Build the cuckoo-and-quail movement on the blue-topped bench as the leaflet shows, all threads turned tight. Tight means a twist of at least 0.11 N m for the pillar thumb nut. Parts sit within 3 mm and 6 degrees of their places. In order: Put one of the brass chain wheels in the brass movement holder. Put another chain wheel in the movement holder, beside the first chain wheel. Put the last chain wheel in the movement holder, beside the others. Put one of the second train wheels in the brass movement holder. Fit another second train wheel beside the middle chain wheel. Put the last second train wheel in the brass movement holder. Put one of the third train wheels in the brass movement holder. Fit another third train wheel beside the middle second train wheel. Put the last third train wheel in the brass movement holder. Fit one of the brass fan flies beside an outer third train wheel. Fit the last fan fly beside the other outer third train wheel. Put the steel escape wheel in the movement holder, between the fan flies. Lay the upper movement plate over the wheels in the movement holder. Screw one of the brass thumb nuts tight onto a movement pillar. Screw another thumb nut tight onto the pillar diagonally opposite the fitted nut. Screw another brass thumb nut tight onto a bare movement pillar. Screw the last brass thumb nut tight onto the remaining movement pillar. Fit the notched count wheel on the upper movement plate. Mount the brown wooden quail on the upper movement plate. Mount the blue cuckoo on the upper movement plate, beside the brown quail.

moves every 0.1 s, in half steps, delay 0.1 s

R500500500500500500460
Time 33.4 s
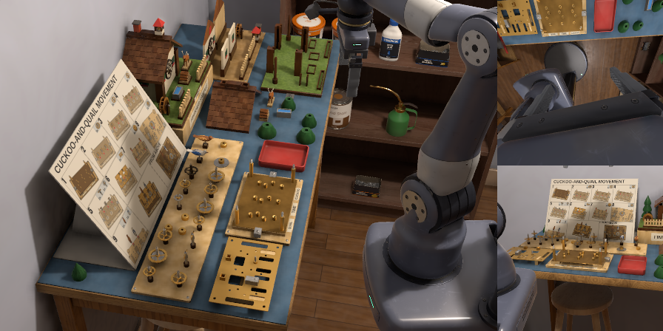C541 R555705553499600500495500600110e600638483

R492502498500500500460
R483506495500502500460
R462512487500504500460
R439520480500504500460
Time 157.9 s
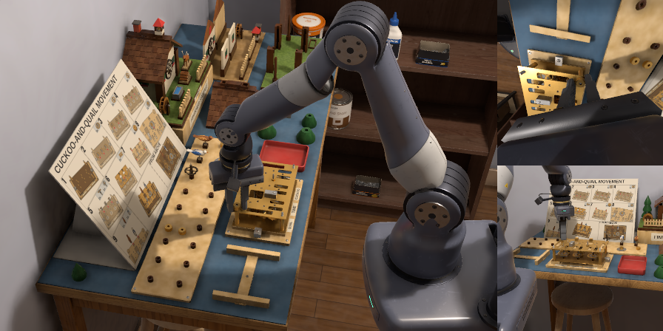C541 R497773524500600500404500473021e550651506

R500500500500390500500
R500500500500430500500
hold
hold
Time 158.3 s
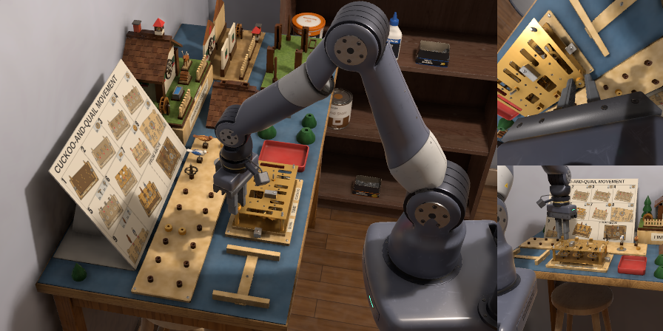C541 R497773524500600501447501415021e550651506

R502498501498500499500
hold
hold
R502500501502550501490
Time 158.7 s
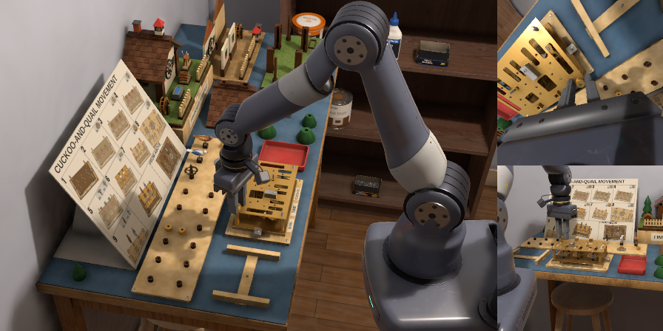C541 R497773524501600500448500414021e550651506

R502500501502600501500
R502500501502620501500
R502500501500622500500
R502500501500620500500
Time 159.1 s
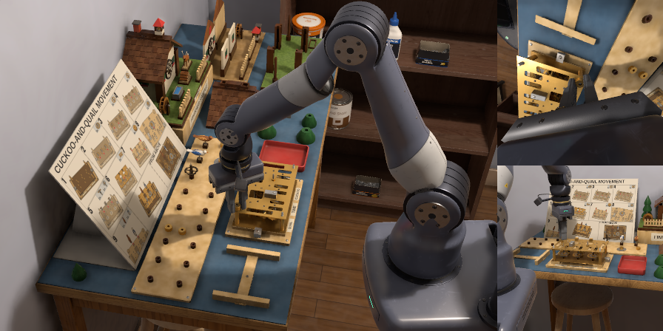C541 R497773524500600500406500467016e550651506

R502500501502622501493
R504500501502618501500
R504500501502620501500
R504500501500620500500
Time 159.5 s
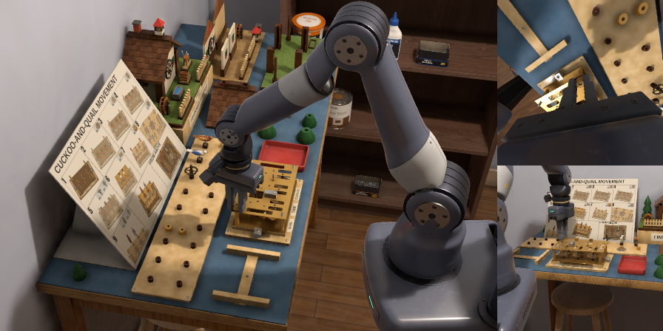C541 R497773524500600500415500553016e550651506

R504500501500622500500
R504500501500620500500
R504500499500618500500
R504500499500620500500
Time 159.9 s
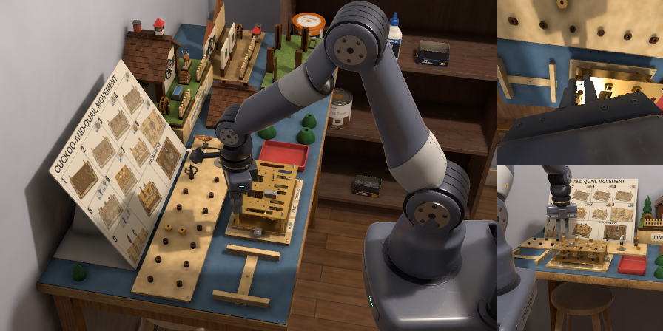C541 R497773524500600500490500599016e550651506

R504498499501620498500
R504498499501622498500
R504500499500618500500
R504498499500618500500
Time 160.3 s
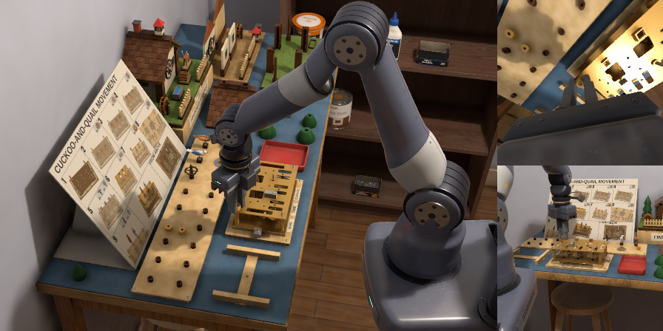C541 R497773524500600500563500577016e550651506

R504498499500620500500
R504498499500622500500
R504500499500622500500
R502500499502618501500
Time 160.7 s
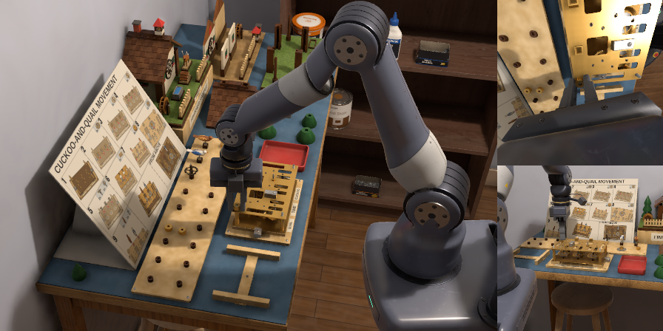C541 R497773524500600500599500487016e550651506

R502500499502618501500
R502500499500618500500
R502498499500618500500
R502500499500620500500
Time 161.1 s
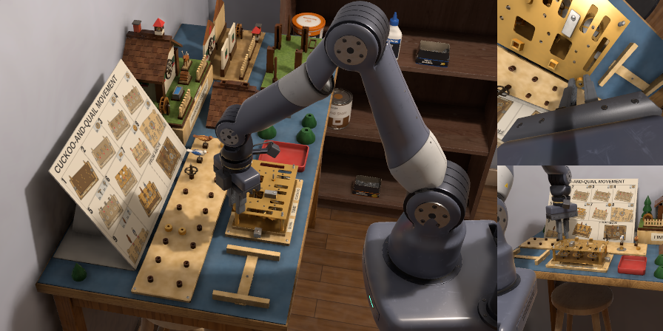C541 R497773524500600500561500421016e550651506

R502500499500612500500
R502500499500570500500
hold
R502498501500504500500
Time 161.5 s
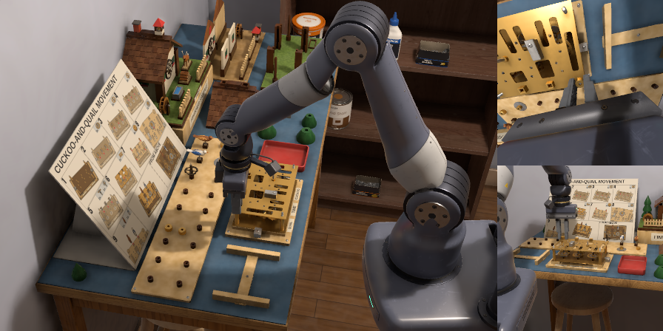C541 R497773524500600500490500400016e550651506

hold
R502498501500492500510
R502498501500450500505
R502500501500404500500
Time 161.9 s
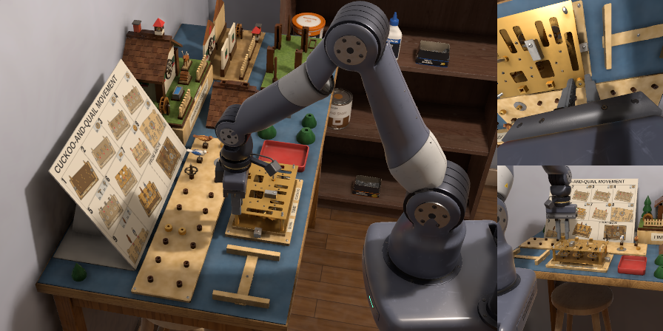C541 R497773524500600500492500400020e550651506

R500500500500384500500
R500500500500382500500
R500498500500382500500
R502498499498382499500
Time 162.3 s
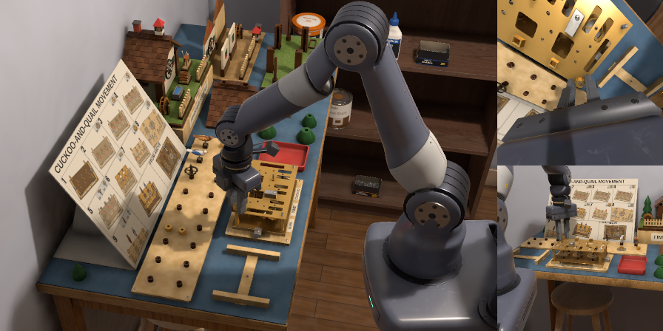C541 R497773524500600500573500432021e550651506

R502498499498380499500
R502500501500380500500
R502500501500378500500
R500500500498380499500
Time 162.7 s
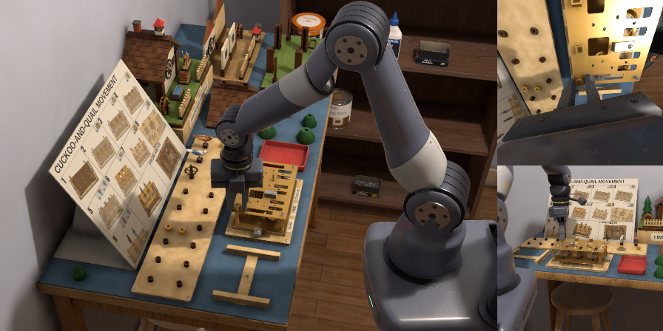C541 R497773524500600500599500515021e550651506

R500498500498380499500
R502498501500382500500
R502498501500382500500
R502500501500378500500
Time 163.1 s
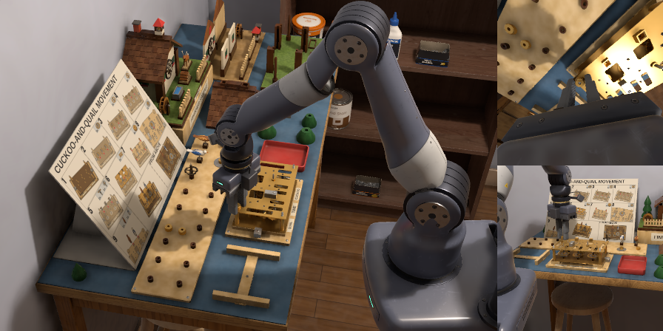C541 R497773524500600500550500586021e550651506

R500500500498380499500
R502500501498380499500
R502500501500382500500
R502498501500378500500
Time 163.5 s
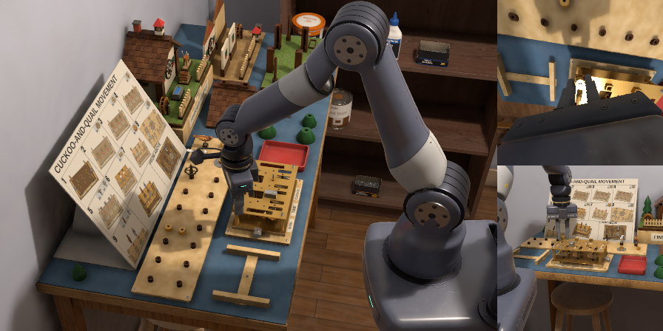C541 R497773524500600499464500593021e550651506

R500498500500380500500
R500500500500380500500
R500500500500380500500
R502498501500378500500
